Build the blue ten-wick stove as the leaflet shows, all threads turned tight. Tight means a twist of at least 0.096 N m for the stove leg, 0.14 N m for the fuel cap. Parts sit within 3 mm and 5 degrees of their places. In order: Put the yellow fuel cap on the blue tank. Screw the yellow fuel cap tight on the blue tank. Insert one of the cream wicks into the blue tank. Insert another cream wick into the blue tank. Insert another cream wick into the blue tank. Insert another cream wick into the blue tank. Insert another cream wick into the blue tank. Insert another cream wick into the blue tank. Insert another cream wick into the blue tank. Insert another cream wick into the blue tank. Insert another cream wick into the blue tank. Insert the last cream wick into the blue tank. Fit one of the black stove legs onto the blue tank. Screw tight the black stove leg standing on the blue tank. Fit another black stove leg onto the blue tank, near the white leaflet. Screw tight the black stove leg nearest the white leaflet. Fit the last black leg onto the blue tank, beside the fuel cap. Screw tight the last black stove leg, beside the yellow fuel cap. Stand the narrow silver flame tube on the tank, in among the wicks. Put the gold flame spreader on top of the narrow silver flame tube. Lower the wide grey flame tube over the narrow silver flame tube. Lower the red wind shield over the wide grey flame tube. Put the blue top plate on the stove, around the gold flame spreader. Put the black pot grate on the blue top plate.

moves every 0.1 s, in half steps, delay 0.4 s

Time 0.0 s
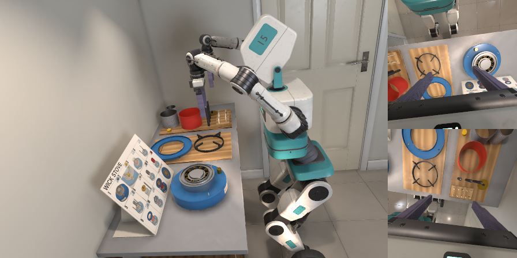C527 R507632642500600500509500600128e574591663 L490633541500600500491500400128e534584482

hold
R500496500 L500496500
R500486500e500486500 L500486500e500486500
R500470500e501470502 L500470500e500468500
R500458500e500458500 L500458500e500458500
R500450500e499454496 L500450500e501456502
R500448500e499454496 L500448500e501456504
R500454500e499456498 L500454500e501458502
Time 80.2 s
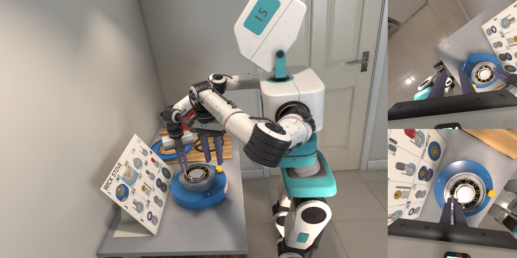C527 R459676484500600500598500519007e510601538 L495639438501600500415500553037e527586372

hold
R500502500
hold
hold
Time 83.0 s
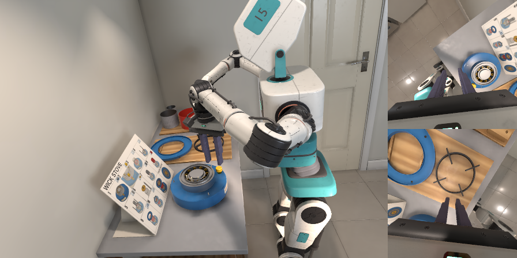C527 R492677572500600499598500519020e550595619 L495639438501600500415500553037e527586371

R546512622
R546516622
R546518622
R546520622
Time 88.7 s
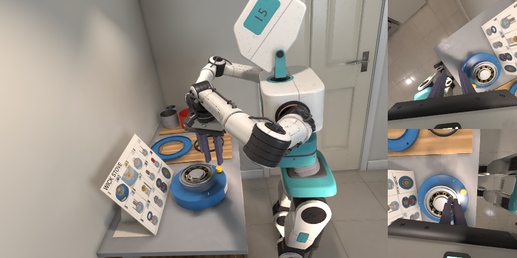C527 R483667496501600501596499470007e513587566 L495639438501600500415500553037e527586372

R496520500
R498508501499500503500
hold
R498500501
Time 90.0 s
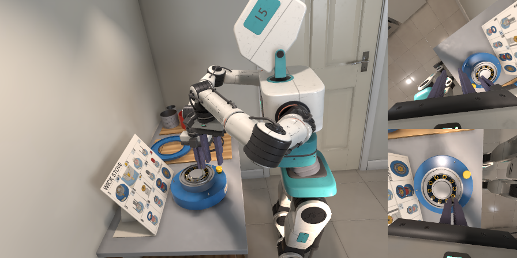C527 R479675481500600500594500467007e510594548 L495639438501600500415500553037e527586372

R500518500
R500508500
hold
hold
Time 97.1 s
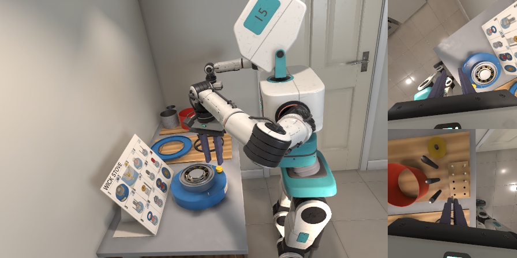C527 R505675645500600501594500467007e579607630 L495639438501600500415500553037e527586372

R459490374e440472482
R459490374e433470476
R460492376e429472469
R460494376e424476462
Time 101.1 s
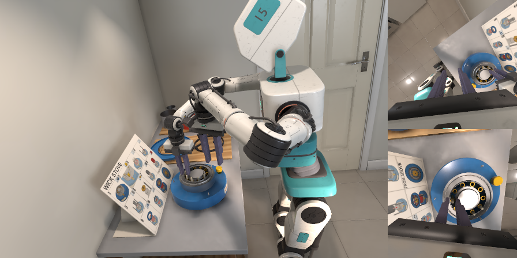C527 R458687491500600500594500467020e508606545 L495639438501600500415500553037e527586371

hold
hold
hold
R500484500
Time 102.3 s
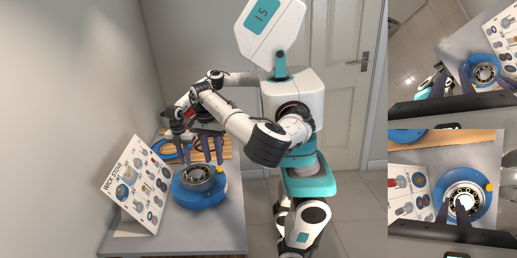C527 R462676502500600500594500467020e510597560 L495640438501600500415500553037e527586371

R546500617e556494603
R547504619e564496598
R547504619
R547506619
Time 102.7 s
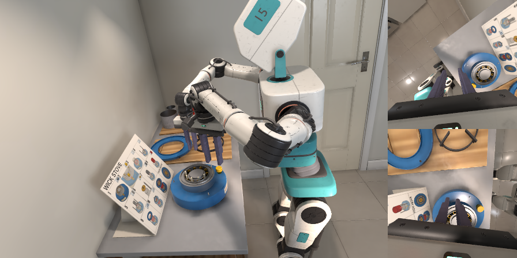C527 R471673524500600500594500466020e516592579 L495639438501600500415500553037e527586371

R546508617
R546510617
R546510617e588514563
R545510615
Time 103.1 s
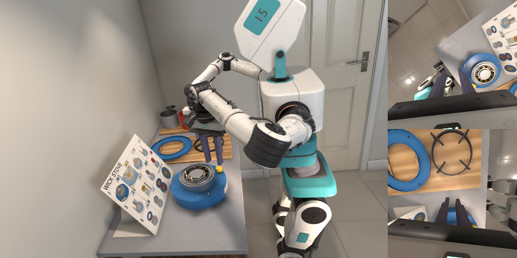C527 R480674550500600499594500466020e529592602 L495639438501600500415500553037e527586372

R545512615
R545512615
R547512615
R545514615
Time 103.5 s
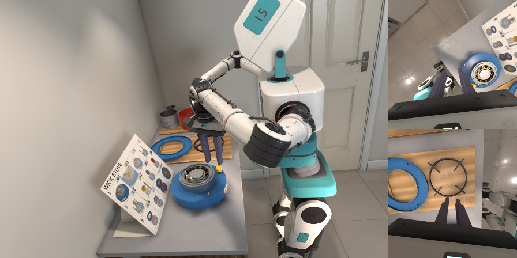C527 R490676576500600499594500467020e548595618 L495639438501600500415500553037e527586371

R545516615
R545516615
R545518615
R545518615
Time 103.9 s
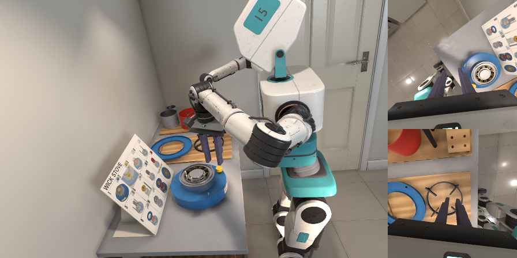C527 R501679604500600499594500467020e572604628 L495639438501600500415500553037e527586371

R545520615
R545522614
R543524610
R538526597
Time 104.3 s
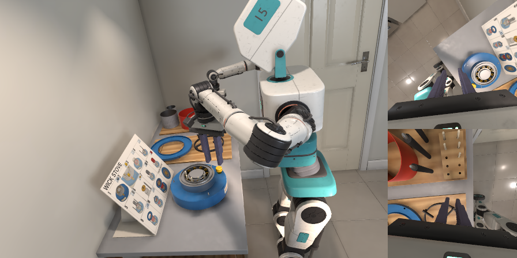C527 R511683630500600499594500466020e586610630 L495639438501600500415500553037e527586371

R529526579
R518526547
R505524519
R500516504
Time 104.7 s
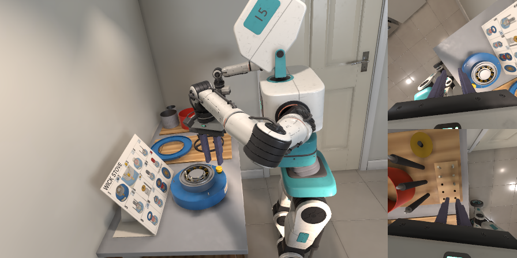C527 R519687651500600499594499466020e590612630 L495639438501600500415500553037e527586371

hold
hold
hold
hold
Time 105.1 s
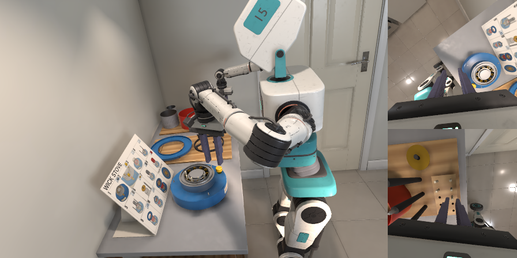C527 R522693660500600500594500467020e590613630 L495639438501600500415500553037e527586371

R500512500
R500526500
R500530500
R500524500500500500486
R500514500
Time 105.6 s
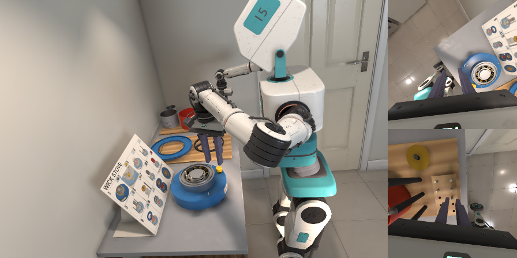C527 R522693660500600500594500466020e590613630 L495639438501600500415500553037e527586371

R500506500
hold
R500502500
hold
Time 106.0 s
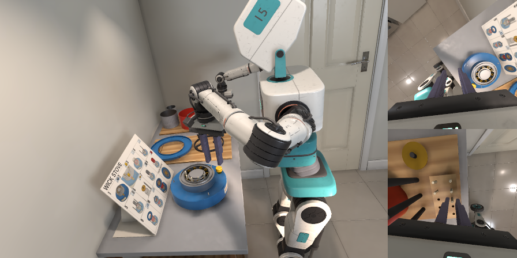C527 R523698660501600500594499466020e589613630 L495639438501600500415500553037e527586372

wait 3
R500484500
R499462498
R497430493
R496410482
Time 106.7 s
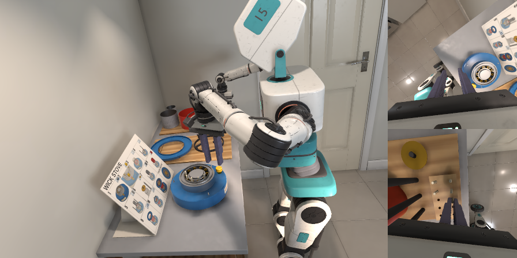C527 R522699660500600500594500466007e589613630 L495639438501600500415500553037e527586371

R489414455
R481432422500500500500
R476452396
R471466383
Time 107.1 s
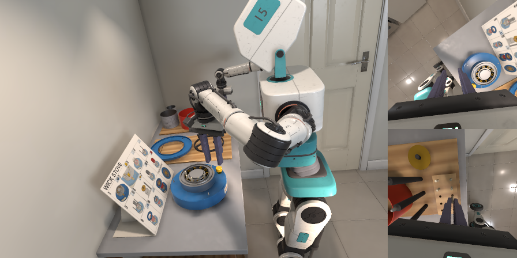C527 R522688659500600500594500467007e591613630 L495639438501600500415500553037e527586371

R469476377
R470484375
R469488373
R469488373e448476498
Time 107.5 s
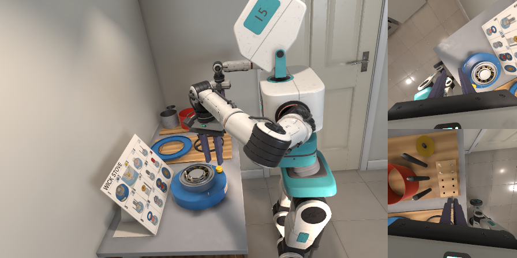C527 R518674640500600501594501466007e593612630 L495639438501600500415500553037e527586372

R469490373e437470496
R467490373e426468491
R469492373e418470486
R469492373e410464476
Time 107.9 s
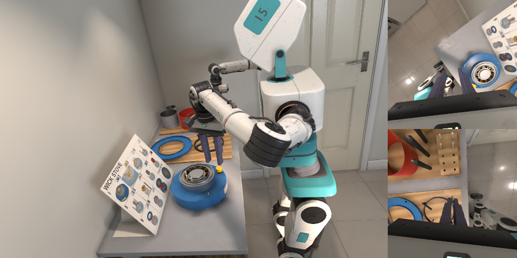C527 R512670613500600501594500467007e586610630 L495639438501600500415500553037e527586372

R469494371
R467494373
R467494373
R467494373
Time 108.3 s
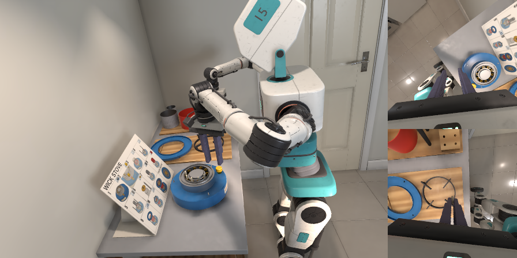C527 R505668586500600501594500466007e570603628 L495639438501600500415500553037e527586372

R467496373e404476427
R469496373e412474418
R469496373e418482411
R469496373e426488404
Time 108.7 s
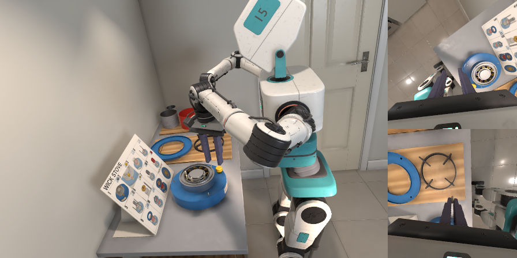C527 R498667555500600501594500466007e542595614 L495639438501600500415500553037e527586372

R468498375e434492399
R468500375e443496393
R467502373
R469506377
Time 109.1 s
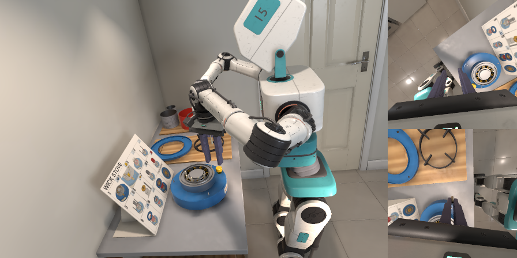C527 R493666530501600501594500466007e528591600 L495639438500600500415500553037e527586372

R473514395
R478522419
R485528454
R492530484
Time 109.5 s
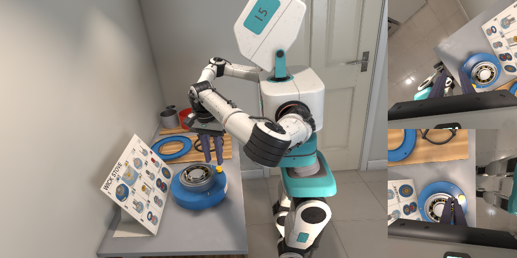C527 R486666503501600501594499466007e515590575 L495639438500600500415500553037e527586372

R497520499
R499506503
hold
hold
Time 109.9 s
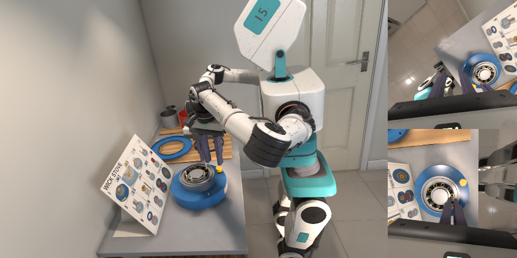C527 R483672488501600501594500466007e510595557 L495639438501600500415500553037e527586372

hold
R498514501
R498528501
R500544500
R501552502
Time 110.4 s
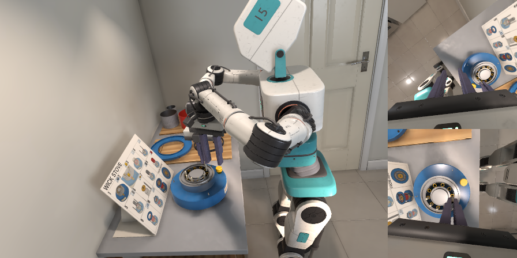C527 R483673488500600500594500466007e510595557 L495639438501600500415500553037e527586371

R500546500
R500534500498500501513
R500518500
R501508502
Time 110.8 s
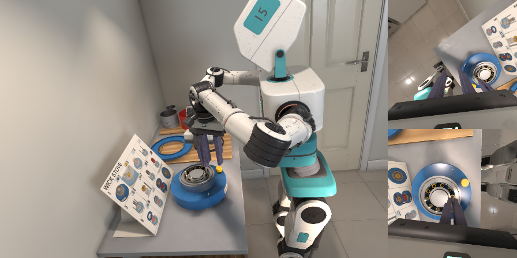C527 R483679488500600500594500466007e509598557 L495639438501600500415500553037e527586371

R500502500
hold
hold
hold
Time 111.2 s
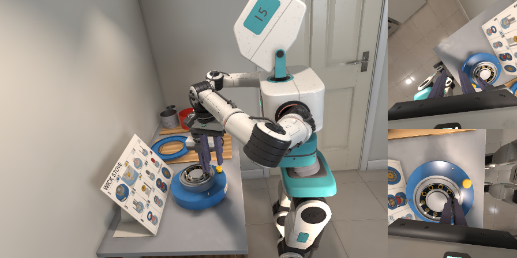C527 R483686488500600500594500467011e509602557 L495639438501600500415500553037e527586371

hold
hold
hold
R500484500
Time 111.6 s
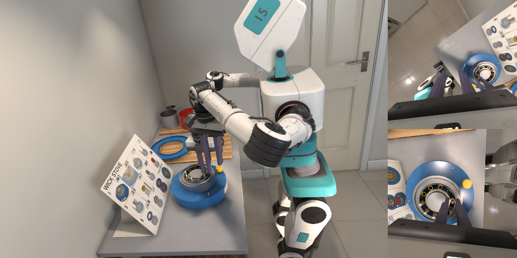C527 R483686488500600499594500467020e509602557 L495639438501600500415500553037e527586371

R501470508
R507468536
R513474568
R514482599e524474592
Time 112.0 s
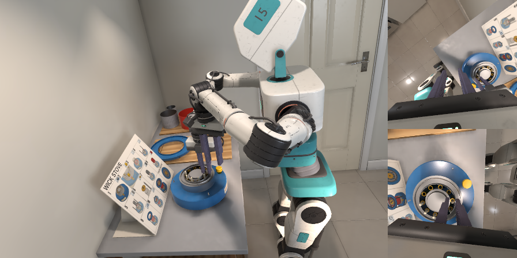C527 R483686488500600499594500467020e509602557 L495639438501600500415500553037e527586371

R518490617
R520494623
R521496625502500499500
R521498625
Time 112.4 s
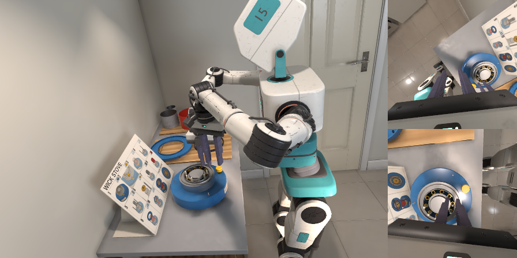C527 R484680496500600499594500467020e510598565 L495640438501600500415500553037e527586371

R521502625
R521504625
R521504625e579504579
R520502623
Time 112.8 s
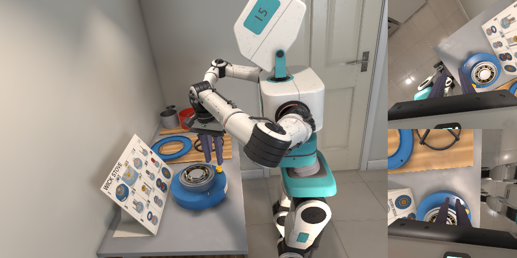C527 R488678522499600499594501466020e519595589 L495639438501600500415500553037e527586371

R520504623
R521506625
R521506625
R518506623
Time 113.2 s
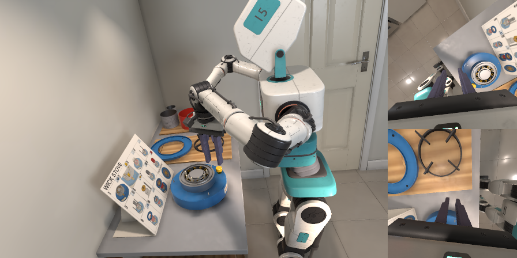C527 R493679553499600499594500467020e540598614 L495640438501600500415500553037e527586371

R520508623e574516528
R520508623e570514521
R518508623e561518515
R520510623e555520511
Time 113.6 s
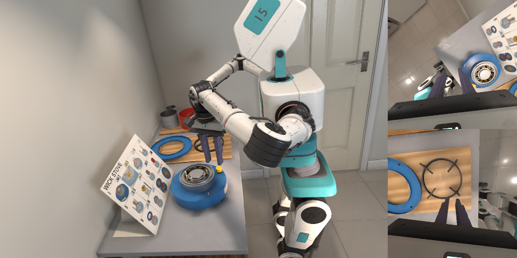C527 R496680576499600499594500467020e555602623 L495639438501600500415500553037e527586371

R520510623e543516507
R520510623e534514504
R520512623e522508502
R520514623
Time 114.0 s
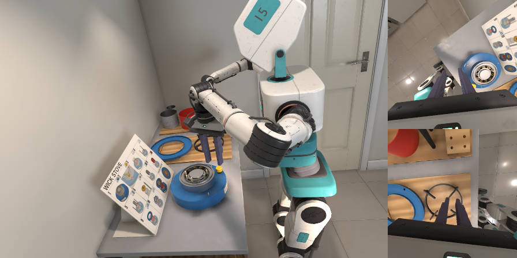C527 R500682603499600499594500466020e571606628 L495640438501600500415500553037e527586371

R520514623
R520514621
R516516618
R515520603
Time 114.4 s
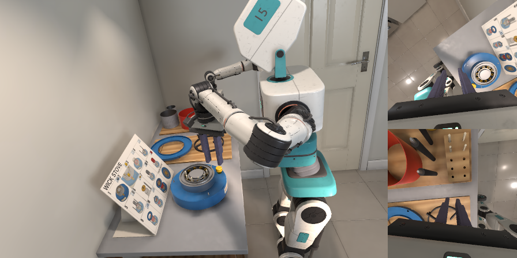C527 R505684634500600499594500466020e580609630 L495639438501600500415500553037e527586371

R512522583
R506524549
R499524520
R498514505
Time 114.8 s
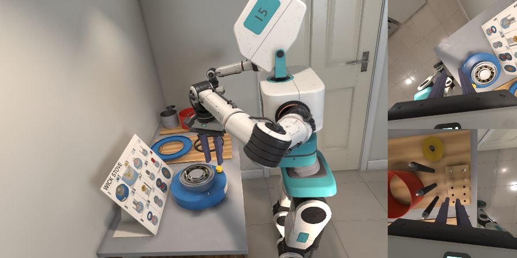C527 R510688660500600499594500466020e577610629 L495639438500600500415500553037e527586371

R498504501
hold
hold
hold
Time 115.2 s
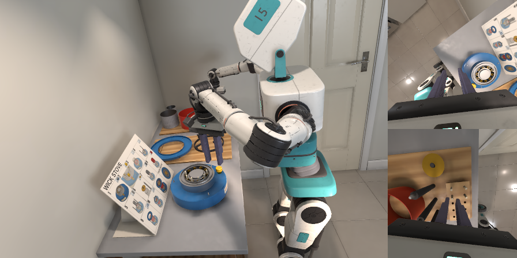C527 R511692669500600499594500467020e573611629 L495639438501600500415500553037e527586371

R500514500
R500526500
R500530500
R500524500500500500486
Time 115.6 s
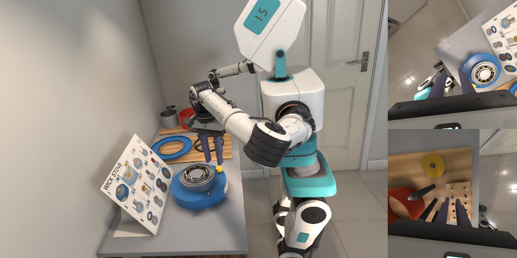C527 R511693669500600500594500467020e573611629 L495639438501600500415500553037e527586371

R500516500
hold
hold
R500500500
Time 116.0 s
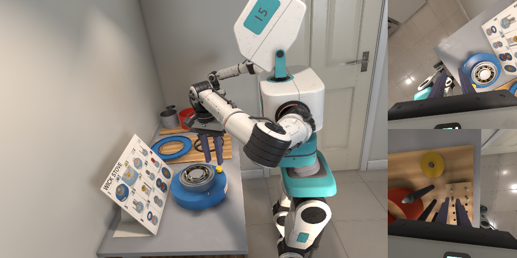C527 R511697669500600500594500466020e572612629 L495639438501600500415500553037e527586371

hold
hold
hold
hold
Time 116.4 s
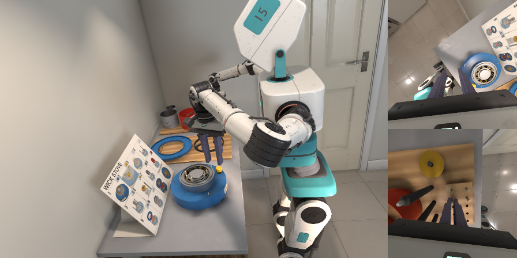C527 R511699669500600500594500466007e571613629 L495639438501600500415500553037e527586371

R500482500
R499458498e506482500
R497428493
R496410482
R487416454
R477434421
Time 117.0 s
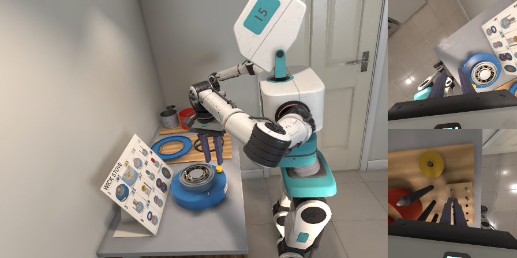C527 R511698669500600500594500466007e572612629 L495639438501600500415500553037e527586371

R468454397
R465466383499500498500
R463476377
R462482375e479482495
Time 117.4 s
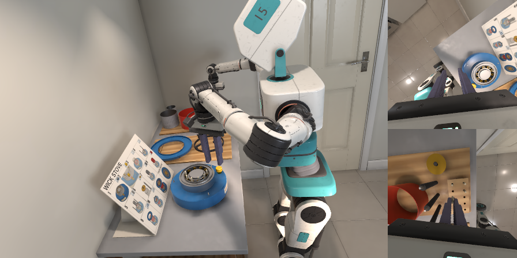C527 R509681664499600500594501466007e576608629 L495640438501600500415500553037e527585371

R461486374
R462488375
R463490373
R464492375
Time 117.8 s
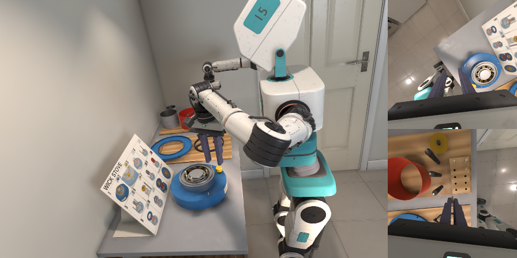C527 R502673640500600501594501466007e577606629 L495639438501600500415500553037e527585371

R461492374e436474477
R462492375e429468469
R462492375
R462494375
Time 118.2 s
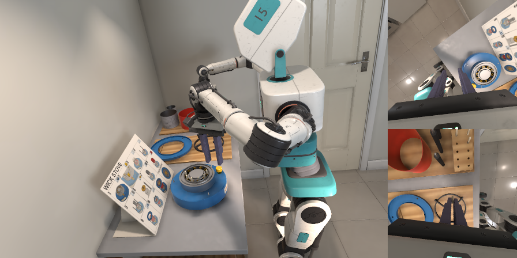C527 R494670612500600501594500466007e568602627 L495639438501600500415500553037e527586372

R462494375
R462494375
R461496374e420480430
R462496375
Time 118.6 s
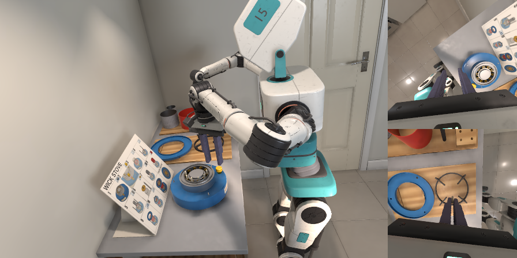C527 R486668585500600501594500466007e552596620 L495639438501600500415500553037e527586372

R464496375
R464498375
R462498375
R462500375
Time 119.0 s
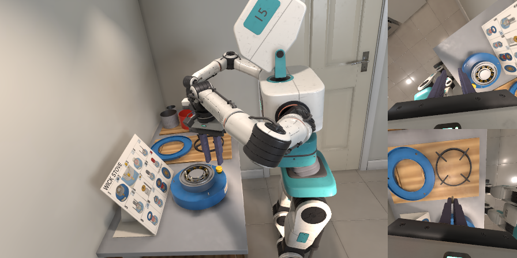C527 R478667557501600500594500466007e534592607 L495639438500600500415500553037e527586372

R462502375e457502390
R463504379
R467512395
R474522418
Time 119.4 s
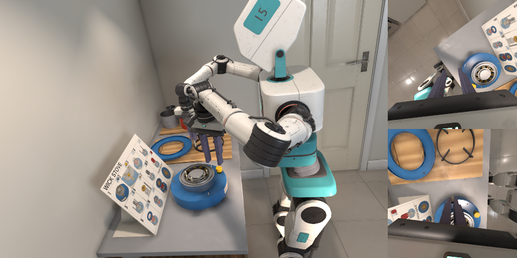C527 R470666530501600500594499466007e519591586 L495639438501600500415500553037e527586372

R483530455
R493530486
R498520501
hold
